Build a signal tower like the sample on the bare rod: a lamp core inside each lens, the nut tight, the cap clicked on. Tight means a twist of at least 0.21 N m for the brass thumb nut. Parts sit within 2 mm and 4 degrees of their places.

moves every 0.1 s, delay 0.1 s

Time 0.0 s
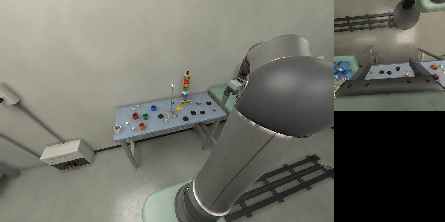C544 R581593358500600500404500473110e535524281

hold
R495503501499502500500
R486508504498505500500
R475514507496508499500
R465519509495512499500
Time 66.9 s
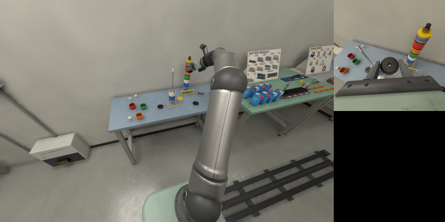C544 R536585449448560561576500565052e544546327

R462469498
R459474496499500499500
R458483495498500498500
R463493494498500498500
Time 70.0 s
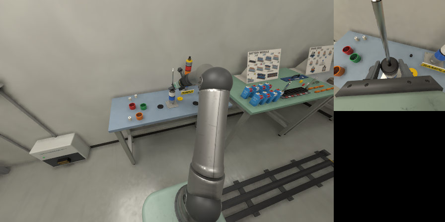C544 R509624446450564559576500565052e536547330

R499512500
R500505500
hold
hold
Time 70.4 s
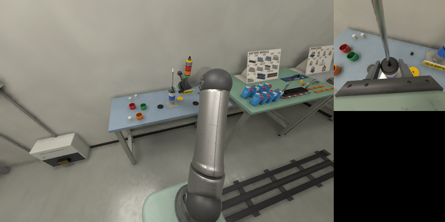C544 R509628446451564559576500565052e537549332

R500500500500500500522
hold
hold
R500500500
R503498495
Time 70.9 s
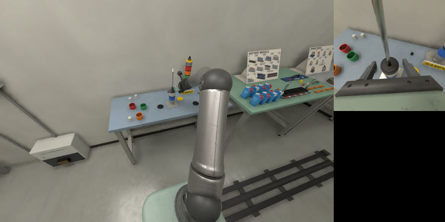C544 R509629446451564559576500565074e537549332

R507495487
R507491476500501500497
R500489467500501501500
R486491467500501501493
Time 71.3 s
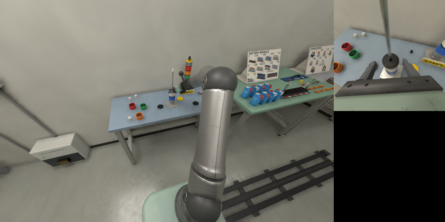C544 R511627440451564559577499564071e538545327

R470497475501502501500
R457503488501502501494
R451508500501501501500
R448513510501500501495
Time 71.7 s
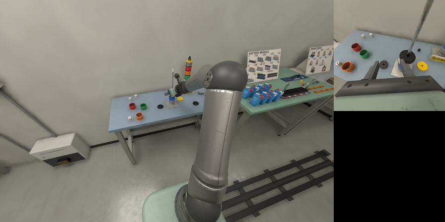C544 R499624430452562562578500562058e536539319

R450514516502500501500
R452515520502500501497
R453516523501500501500
R453517525501500501500
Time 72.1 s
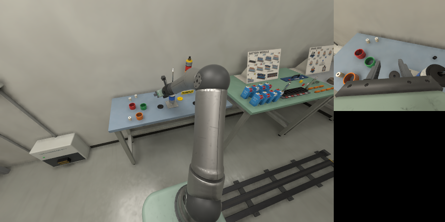C544 R477631436451560563578500562050e530545328

R454517527501500501500
R456517528501499501497
R456517528502499501500
R457517529
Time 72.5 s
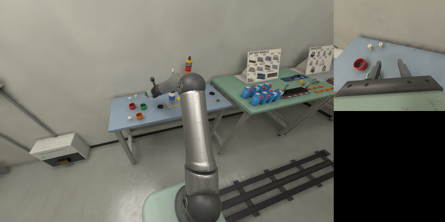C544 R457638447449559563578500563047e518557339

R457517530501499501500
R457517529502499501500
R460518529502499501500
R465514525
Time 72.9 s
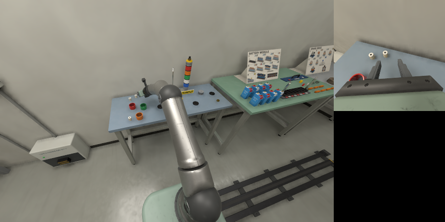C544 R438646460448557563577500564047e499574347

R473511518
R484506511501500501500
R494502505
hold
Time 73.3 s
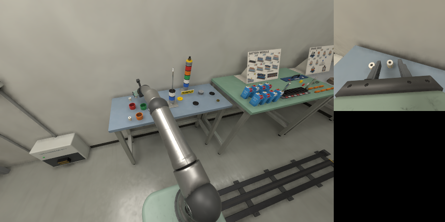C544 R426651468446556563576500565047e488592350

hold
hold
R499506503
R496512505
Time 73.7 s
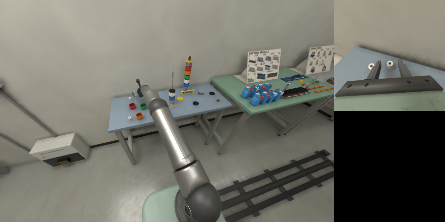C544 R426651468446556563576500565047e488592350

R494520507
R493521508
R494520508
R495514505
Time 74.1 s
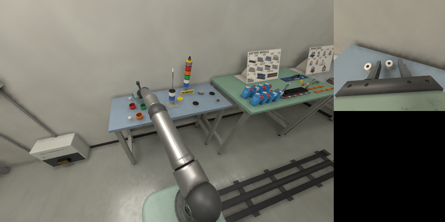C544 R424659471446556563576500565047e487603352

R498507502
R499502501
hold
hold
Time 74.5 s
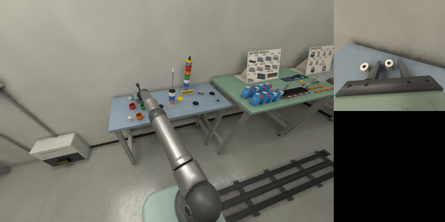C544 R422662473446556563576500565047e486611353

R500500500500500500467
hold
hold
hold
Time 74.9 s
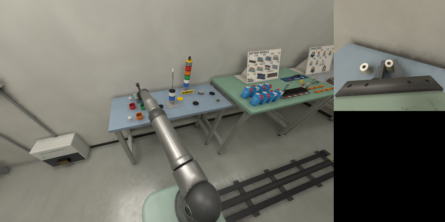C544 R422662473446556563576500565020e486611353

R500498500500500500490
R501490500500500500490
R503480499500500500490
R506471498500500499500
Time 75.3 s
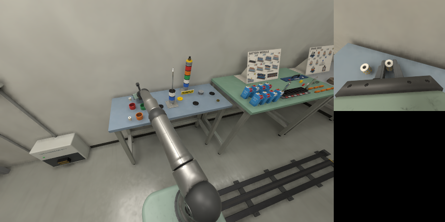C544 R423659473446556563576500565020e486607352

R509465497499499499500
R513463497498499499500
R516464497
R517465496499500499500
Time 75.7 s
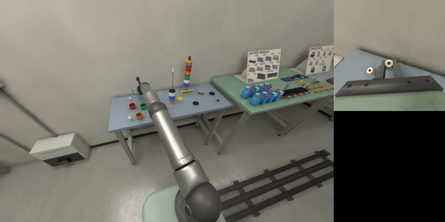C544 R427646472446557562576500565020e488597351

R518465495498499498500
R520466495498499498500
R521467496498499498500
R523467495
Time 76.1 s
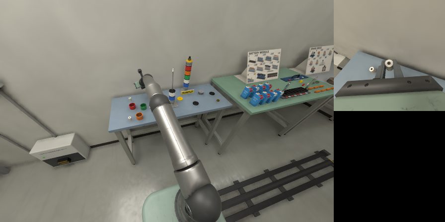C544 R435631470447559561575500566020e491583348

R524467495498500499500
R524467494498500499500
R525468494498499498500
R527467494
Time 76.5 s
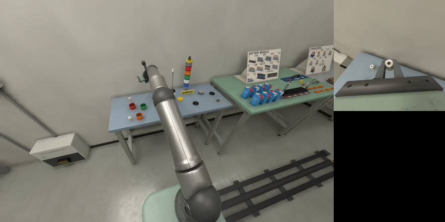C544 R445616467448562559575500566020e496573345

R528467494499499499500
R528468493499499499500
R529468493499500499500
R530468492499500499500
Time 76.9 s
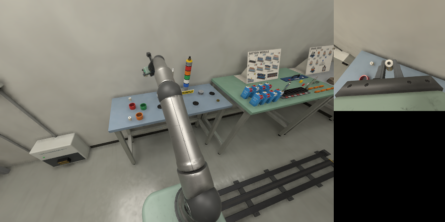C544 R457602464448564557574500567020e502565341

R532469491
R534470491
R535471490
R538473489
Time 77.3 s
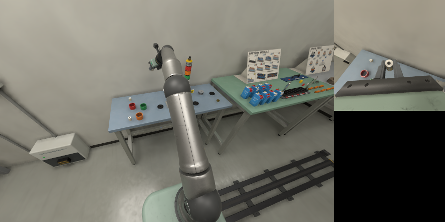C544 R471588460449564557574500567020e508557337

R539475488501500501500
R541478486502501502500
R543482484502501502500
R543488483503501503500e516481479
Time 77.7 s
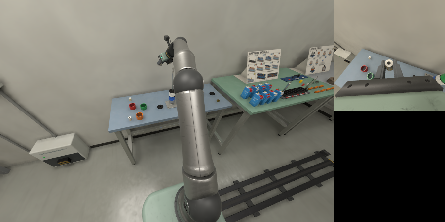C544 R488577455448563558574500567020e516548331

R541493484504502504500
R533496486503502503500
R523498490502501502500
R511501496
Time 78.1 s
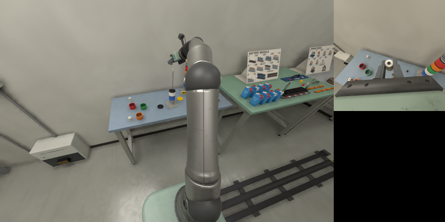C544 R506573448447557562576500565020e523540322

R503501499
hold
hold
R500506500
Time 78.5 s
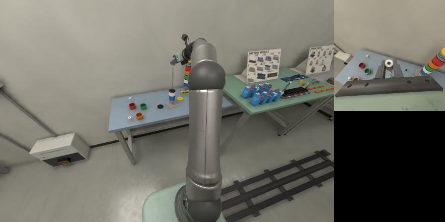C544 R508574447446556563576500565020e524540321

R500513500
R500513501
R500512500
R500518500
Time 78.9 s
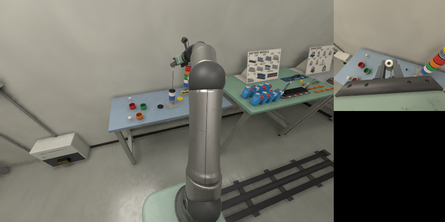C544 R508578447446556563576500565020e524540321

R500527500
R500538500
R500545500
R500549500
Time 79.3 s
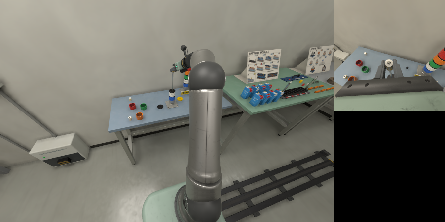C544 R508589447446556563576500565019e525540322

R501550500
R500549500
R500547500
R500538499
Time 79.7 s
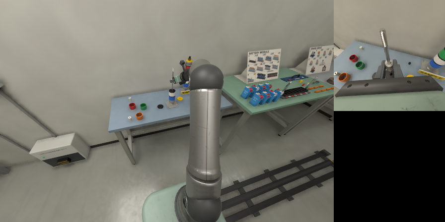C544 R508611447446556563576500565019e527544327

R500527500
R500517500
R501509500
R500505500
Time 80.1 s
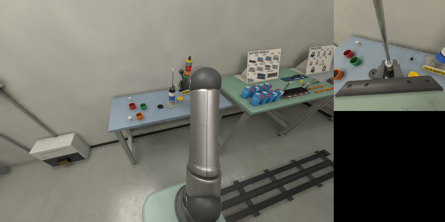C544 R508624447446556563576500565019e528548331

R500503500501500500526
hold
R500500500500500500500
hold
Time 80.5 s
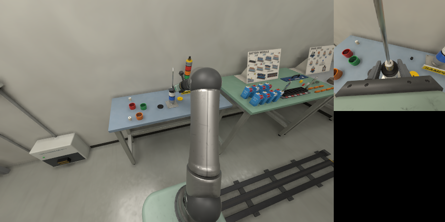C544 R509625447446556564576500565045e529548331

hold
hold
R505497492
R511494483500500500512
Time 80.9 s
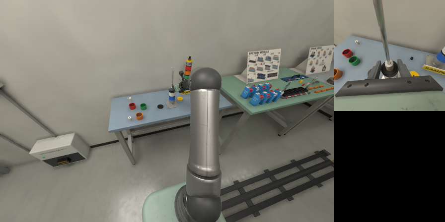C544 R509625446446556563576500565045e529548331

R511493473499501500500
R505496468498501499511
R490500468498500498500
R474508472498499498504
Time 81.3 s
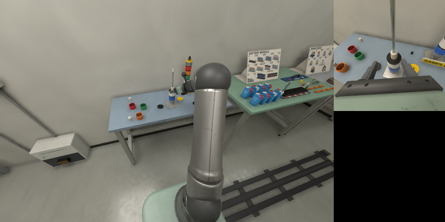C544 R512623434448557563577500564067e530542324

R461514479498498498500e484494492
R455517487498497498500
R452521493498497498500
R452522496498496499500
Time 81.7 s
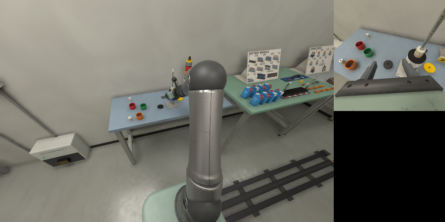C544 R494629426447560560575500566071e524539319

R452522499499495499500
R452523502499495499503
R453523503499495499500
R454523505499496499500
